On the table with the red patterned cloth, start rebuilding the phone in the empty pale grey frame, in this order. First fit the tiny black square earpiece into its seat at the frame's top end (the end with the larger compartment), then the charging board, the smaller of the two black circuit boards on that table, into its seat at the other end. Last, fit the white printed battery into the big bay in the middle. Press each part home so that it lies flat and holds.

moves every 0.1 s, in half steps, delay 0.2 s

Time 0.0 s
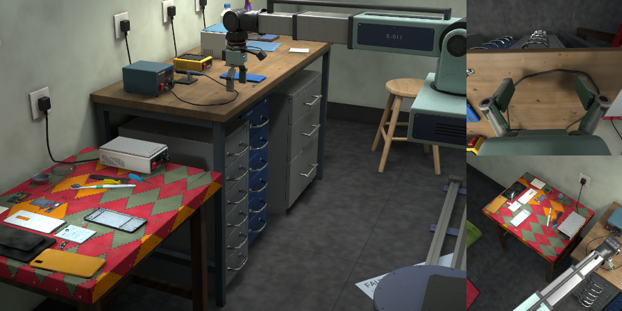C523 R504652752500600500460500408096e524594737

hold
B500502500
B500506500
B500511500
B501517500
B501524500
B501530500
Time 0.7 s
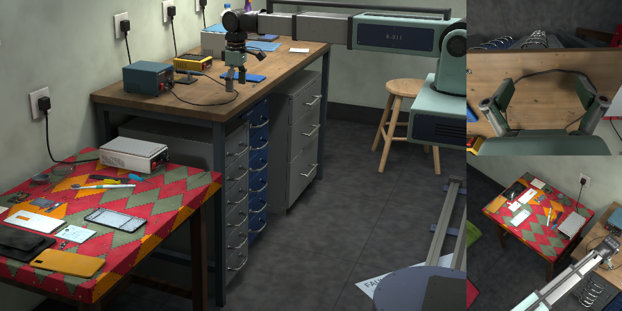C523 R503652749500600500460500408096e523594734

B501536500
B501540499
B501546499
B501550500
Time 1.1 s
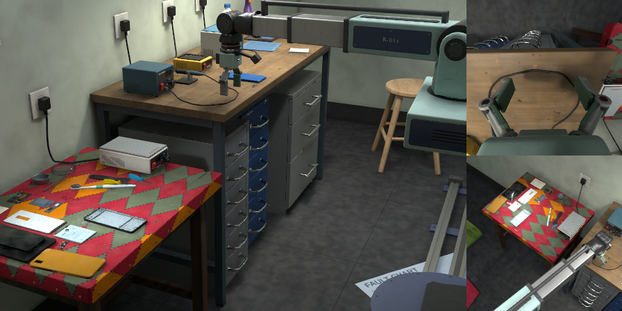C523 R497652738500600500460500408096e517594721

B501555500
B501559500
B502563499
B502567499
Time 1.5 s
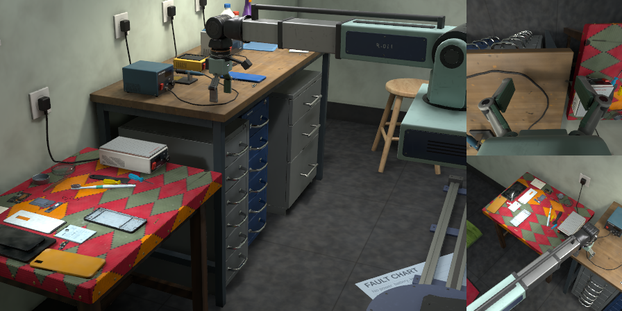C523 R490652722500600500460500408096e510594707

B502570499
B501572500
B501574500
B502576500
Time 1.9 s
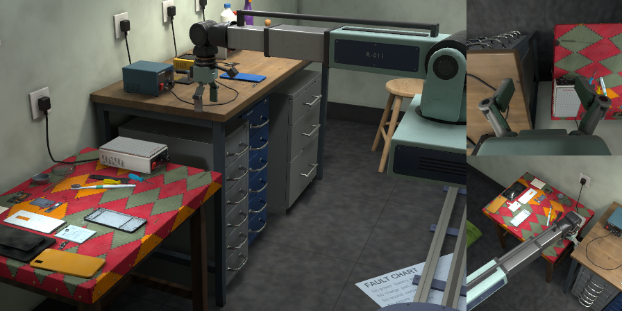C523 R477652694500600500460500408096e496594676

B502578499
B502579499
B502579499
B501579500
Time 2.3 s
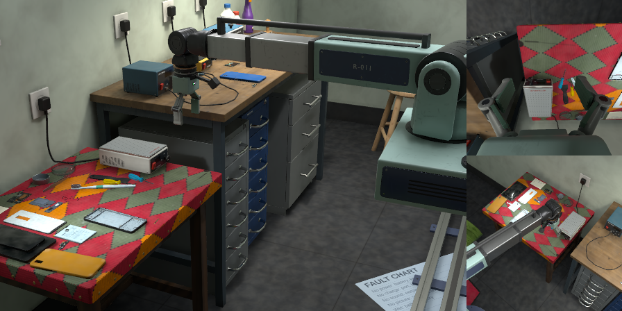C523 R464652666500600500460500408096e483594648

B501578500
B502577499
B502575499
B501574499
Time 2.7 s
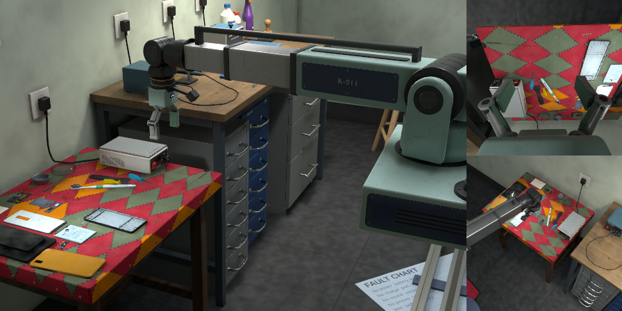C523 R451652637500600500460500408096e470594619

B501572500
B501569500
B501565500
B501561499
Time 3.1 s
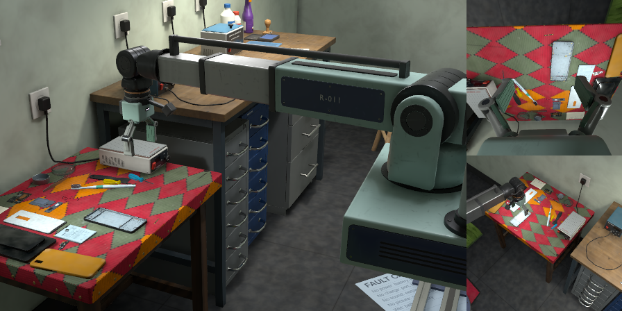C523 R440652613500600500460500408096e460594598

B502557499
B501553499
B500549500
B501544500
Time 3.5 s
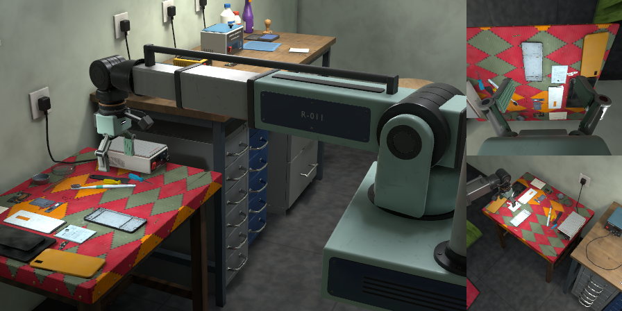C523 R429652590500600500460500409096e450594576

B501539500
B500533500
B500527500
B501521500
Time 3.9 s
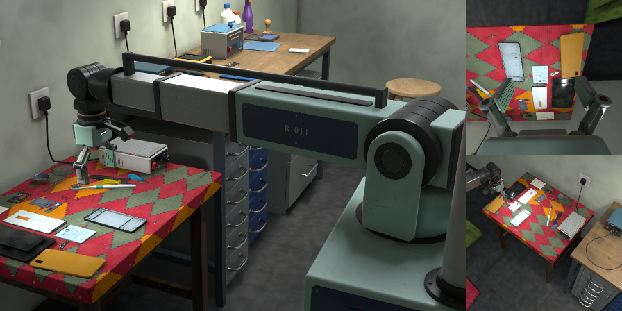C523 R422652574500600500460500409096e442594559

B501516500
B500510500
hold
hold
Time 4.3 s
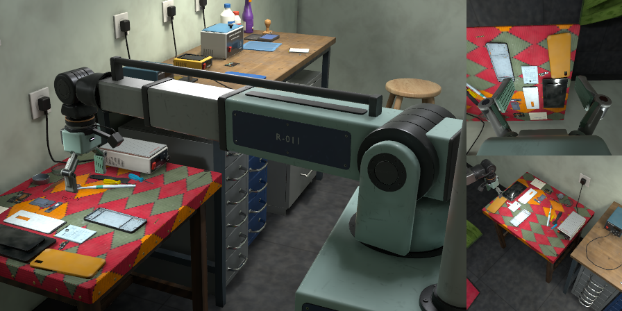C523 R418652565500600500460500409096e438594550

hold
hold
R500500502500500500460
R492500510500500500460
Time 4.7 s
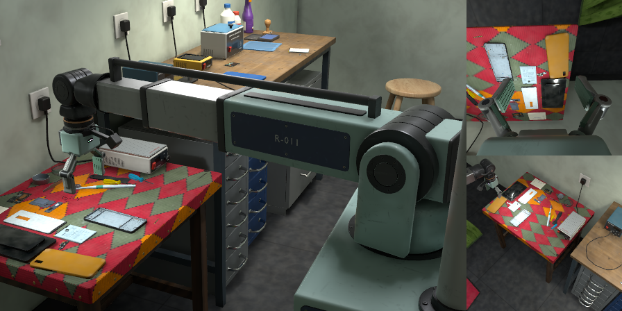C523 R418652564500600500460500409096e438594549

R483502523500500500460
R467504542498496498460
R453510559497490493460
R438520579495480487500
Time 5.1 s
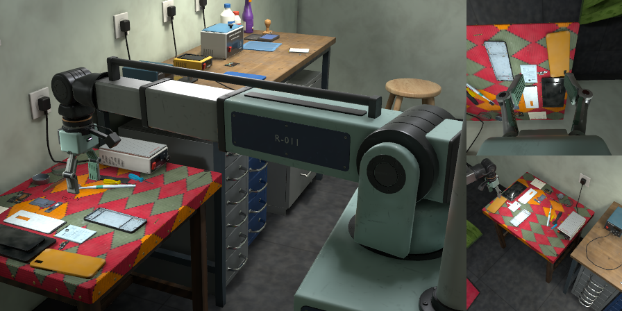C523 R415652567500600500460500408056e435594552

R428536591494472480500
R424558596493464474500
R428576591492460470500
R441594575494462470500
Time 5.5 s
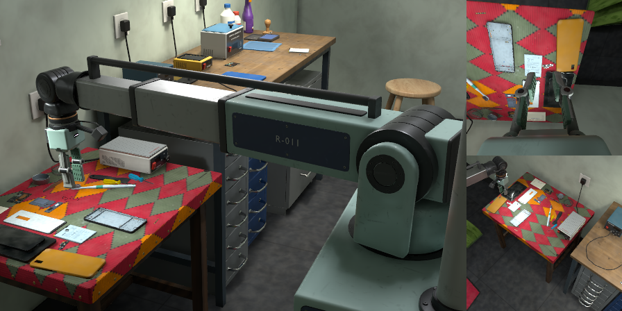C523 R406656579508600498470500405028e424597563

R453602558495468474500
R469600538497476483500
R480594524500484490500
R489582514
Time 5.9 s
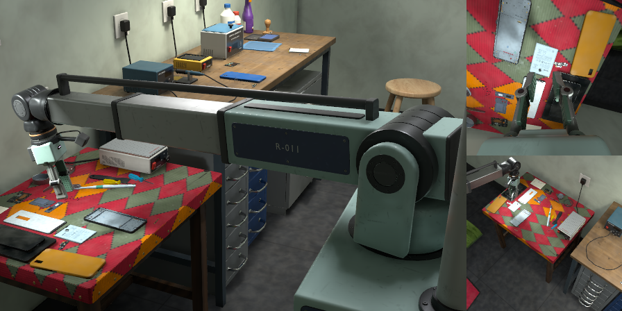C523 R396673592525597497492500400028e401614578

R494568507
R497552503
R500536500500500500500
R500520500
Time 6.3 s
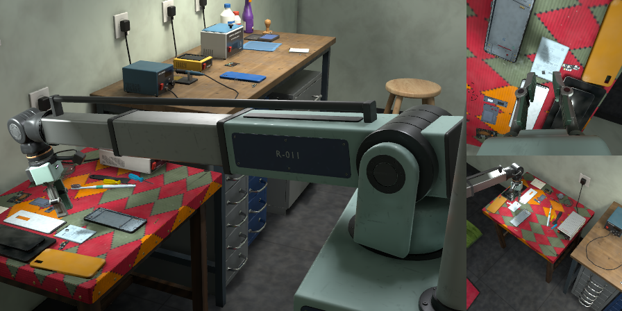C523 R394685593527596499496500400028e399626579

hold
R500504500
hold
hold
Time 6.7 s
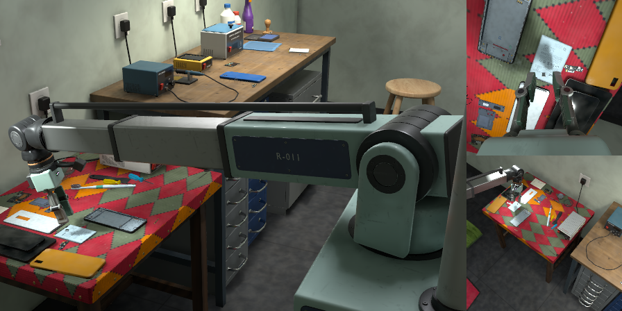C523 R394688593528596499496500400028e398628580

R506514501500500500487
R510528502
R510538502
R505538503
R502530502
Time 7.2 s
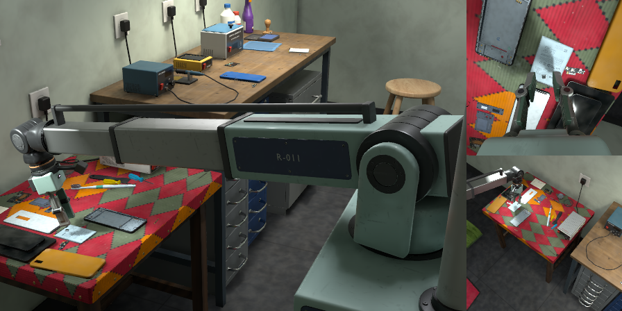C523 R395690594528596499495500400024e399630580

R502524500
hold
hold
R500502500
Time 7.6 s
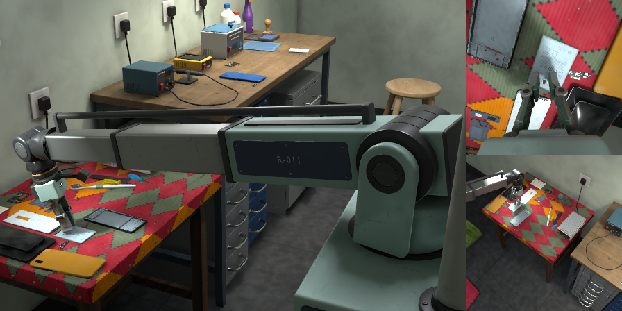C523 R396695594528596499496500400015e400635580

R500502500500500500492
hold
hold
hold
hold
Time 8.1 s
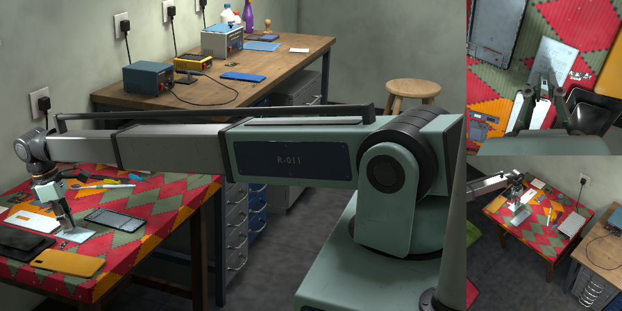C523 R396695594527596499496500400008e400635580

hold
R500488500500502500496
R504474501500506500500
R518460504500532500500
R532456505500564500509
R543462507500594500500
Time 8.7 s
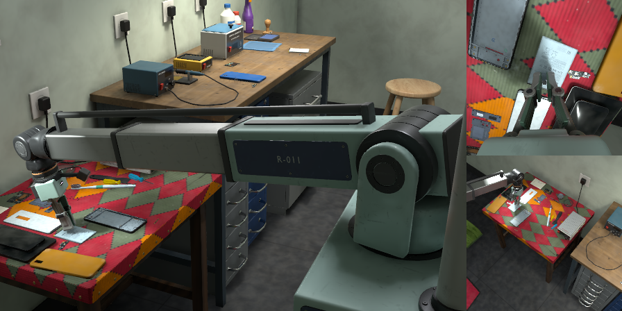C523 R396693594527596498494500400007e400634580

R548470506500610500500
R548478506500618500500
R546486506498620500500
R546490506498622500500
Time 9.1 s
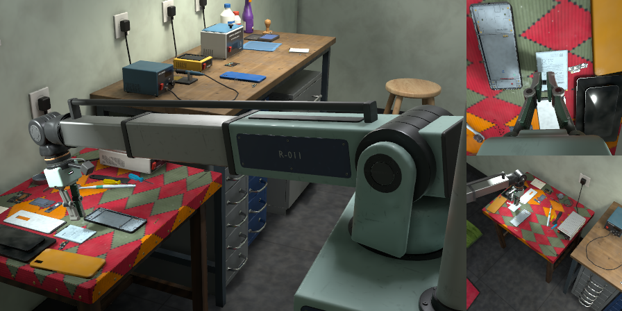C523 R404687595522596484439500421008e410627588

R546492506498622500500
R546494504500622500500
R544494505500622500500
R544496505500622500500
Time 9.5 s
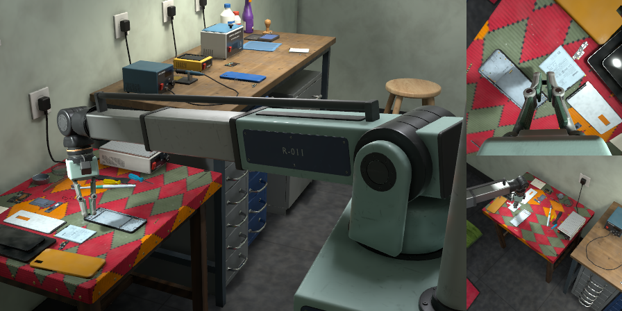C523 R410685596509596474405500469008e421626593

R544498505500622500500
R544500505500622500500
R544500505500622500500
R544502505500620500500
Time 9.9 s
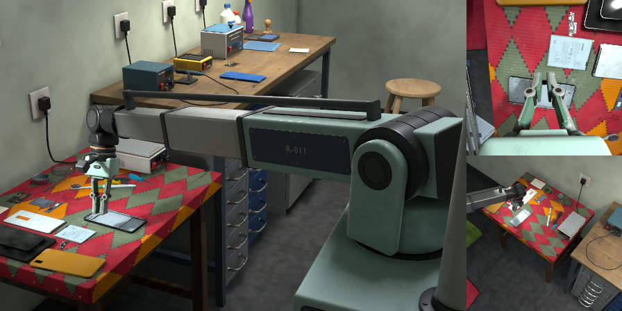C523 R418685597490596474407500537008e438625594

R546504506500622500500
R546506506500622500500
R546508504500622500500
R546510504500620500500
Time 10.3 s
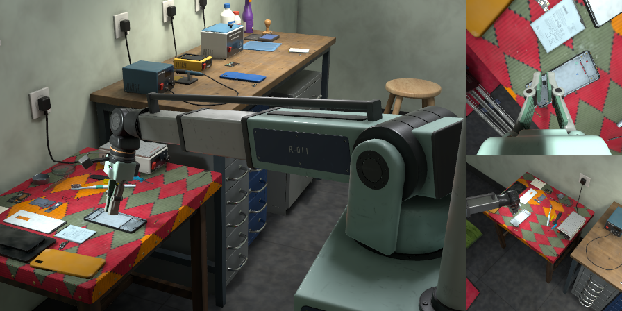C523 R425685598476596486451500587008e453625588

R546516504500616500500
R544522503500604500500
R538530502500586500500
R526532501500556500500
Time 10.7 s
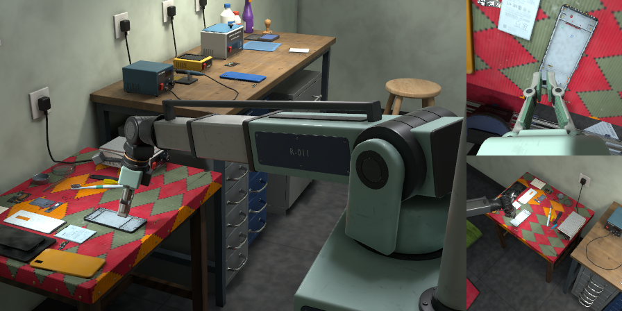C523 R433688598473596506523500597008e464627576

R514532501
hold
R500510500
hold
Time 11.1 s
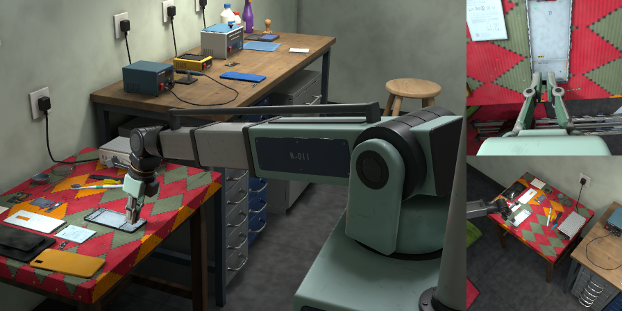C523 R437692598475596512546500589008e466630573

hold
R500508500498498498500
R500514500
R500516500
R500514500498500498500
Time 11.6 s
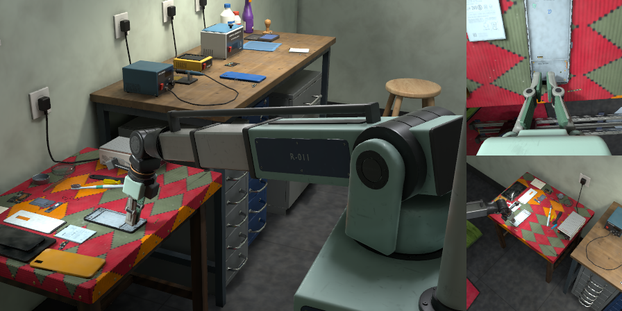C523 R437693598476596512546500589008e466632573

hold
hold
hold
hold
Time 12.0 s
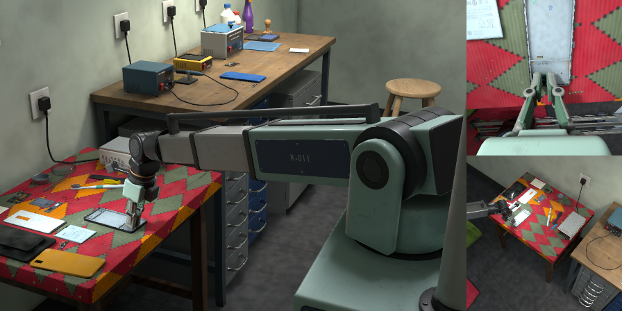C523 R437696599477597511545500589008e465634574

hold
hold
hold
R500500500500500500510
R500500500500500500507
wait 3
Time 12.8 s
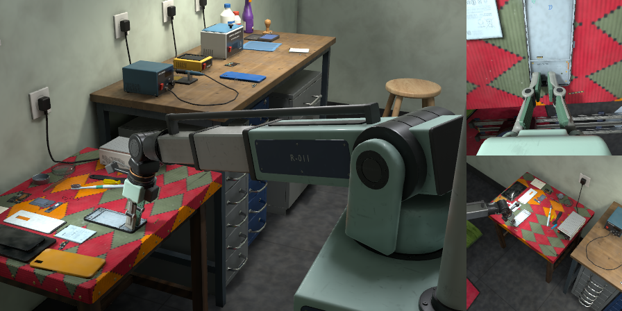C523 R437696598477597511545500589017e465634574

R500494500
R500490500
R500488498
hold
